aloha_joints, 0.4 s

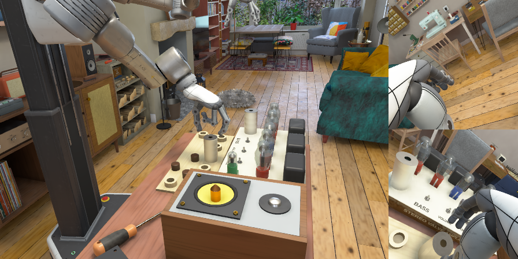R joints 56 62 -101 119 14 -69 119, 562 -275 121, 0 0 -100, 94 -33 0, 56, tips 13 15 134, 26 87 135, 7 87 136, -11 43 71. L joints 57 46 -45 115 44 -95 65, 677 166 397, 0 0 -100, -100 0 0, 104, tips 9 10 133, 25 -112 135, 7 -113 135, -11 -113 131. Torso joints 859. Camera 607 -1113 488, -11 91 -40, 99 9 -5
[1.003, 0.808, -0.782, 2.014, 0.760, -1.655, 1.128, 1.00, 0.009, 0.010, 0.133, 0.025, -0.112, 0.135, 0.007, -0.113, 0.135, -0.011, -0.113, 0.131, 0.982, 1.090, -1.758, 2.070, 0.247, -1.204, 2.074, 0.54, 0.013, 0.015, 0.134, 0.026, 0.087, 0.135, 0.007, 0.087, 0.136, -0.011, 0.043, 0.071, 0.859]

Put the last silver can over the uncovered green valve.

[1.003, 0.808, -0.782, 2.016, 0.760, -1.656, 1.129, 1.00, 0.009, 0.010, 0.133, 0.025, -0.112, 0.135, 0.007, -0.113, 0.135, -0.011, -0.113, 0.131, 0.976, 1.083, -1.757, 2.064, 0.248, -1.209, 2.078, 0.55, 0.013, 0.015, 0.134, 0.026, 0.087, 0.135, 0.007, 0.088, 0.136, -0.011, 0.043, 0.071, 0.859]
